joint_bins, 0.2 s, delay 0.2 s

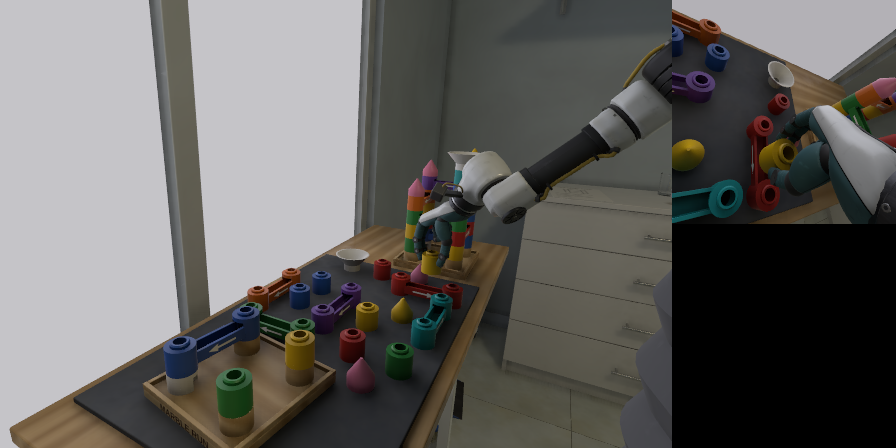R joints -40 68 83 18 -27 83, 275 -659 114, 0 -1 -100, 70 -72 1, 35, tips 15 22 124, 24 72 125, 6 73 125, -10 41 57, -22 41 52. Torso joints 457. Base. Camera 291 176 410, 23 -94 -27, -97 -24 2

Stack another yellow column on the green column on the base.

145 114 149 130 107 97 52 129 131 127 128 127 128 128 127 128 128 129 128 128 128 128 128 128 128 128
